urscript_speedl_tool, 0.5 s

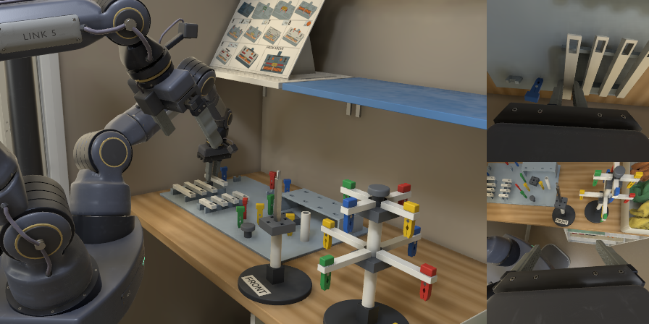R -86 192 841, 38 83 40, 72 0 -69, 110. L -102 543 1707, -13 98 17, -81 0 -59, 17. Base. Camera 597, 0 28 96, 100 -2 0

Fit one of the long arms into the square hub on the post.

speedl(in_tool([0.000, 0.000, 0.000, 0.00, 0.00, 0.00]), a=5) # right
rq_move(0) # right
speedl(in_tool([0.104, 0.085, -0.127, 0.00, 0.00, 0.02]), a=5) # left
rq_move(234) # left
set_base([0.000, 0.000, 0.000])
